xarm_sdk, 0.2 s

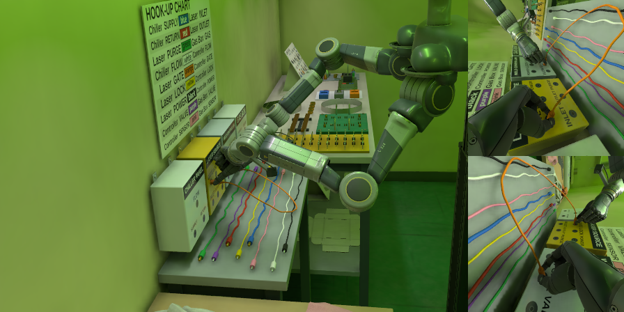R 653 -104 88, 72 3 -70, -4 100 0, 2, tips 16 34 124, 17 58 126, 7 45 63, -10 43 56, -22 42 51. L 654 165 157, 71 1 -71, -1 100 0, 2, tips 18 -35 124, 16 -58 126, 7 -45 62, -10 -43 56, -22 -42 51. Base. Camera 266 1499 730, 23 -91 -34, -97 -21 -8
right.set_servo_cartesian([653.2, -103.6, 87.6, -179.7, 45.9, -177.3])
right.set_gripper_position(21)
right.move_thumb(16.0, 34.1, 124.3)
right.move_index(17.1, 57.8, 126.0)
right.move_middle(6.5, 45.1, 63.0)
right.move_ring(-10.1, 43.3, 55.8)
right.move_little(-21.9, 41.6, 50.9)
left.set_servo_cartesian([654.2, 164.7, 157.0, 180.0, 44.9, -179.3])
left.set_gripper_position(17)
left.move_thumb(17.8, -34.7, 124.2)
left.move_index(16.0, -57.9, 126.3)
left.move_middle(6.8, -45.4, 62.2)
left.move_ring(-10.1, -43.3, 55.7)
left.move_little(-22.0, -41.8, 50.7)
base.move(0.0, 0.0, 0.0)

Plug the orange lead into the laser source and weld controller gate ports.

right.set_servo_cartesian([656.2, -104.2, 86.1, -179.6, 46.1, -177.3])
right.set_gripper_position(51)
right.move_thumb(16.0, 31.1, 124.3)
right.move_index(16.1, 60.8, 126.0)
right.move_middle(6.4, 45.1, 62.9)
right.move_ring(-10.2, 43.4, 55.6)
right.move_little(-22.2, 41.6, 51.3)
left.set_servo_cartesian([655.1, 164.8, 153.5, 179.9, 44.7, -179.2])
left.set_gripper_position(41)
left.move_thumb(17.8, -32.7, 124.2)
left.move_index(15.0, -60.9, 126.3)
left.move_ring(-10.2, -43.5, 55.6)
left.move_little(-21.6, -41.8, 50.7)
